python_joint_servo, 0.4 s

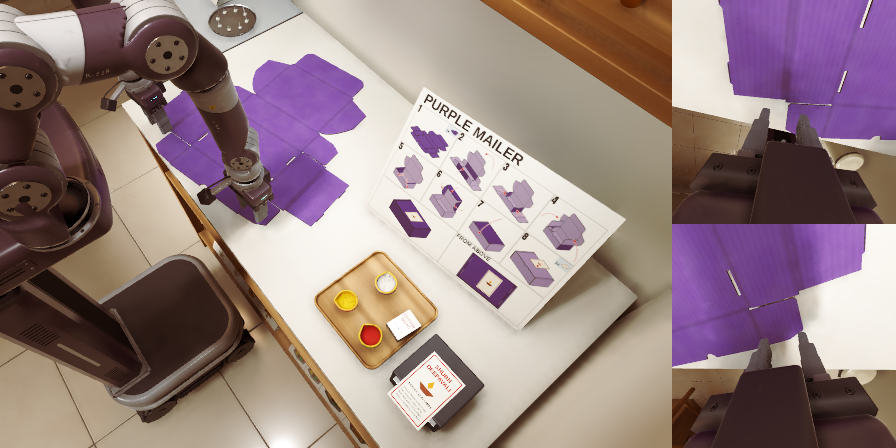R joints 5 28 62 83 26 9 -38, 355 -199 45, -2 7 -100, 12 -99 -7, 40. L joints -4 14 81 80 51 5 -38, 312 155 42, 1 -7 -100, 14 -99 7, 40. Torso joints 804. Base. Camera 167 -734 917, 30 39 -87, 78 -62 -1
right.servo_j([0.089, 0.486, 1.087, 1.450, 0.450, 0.160, -0.661])
right.gripper.move(0.040)
left.servo_j([-0.075, 0.246, 1.415, 1.404, 0.883, 0.088, -0.669])
left.gripper.move(0.040)
torso.move(0.804)
base.move(0.000, 0.000, 0.000)

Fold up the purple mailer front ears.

right.servo_j([0.117, 0.661, 1.001, 1.325, 0.349, 0.197, -0.683])
left.servo_j([-0.173, 0.254, 1.590, 1.215, 1.014, 0.087, -0.607])
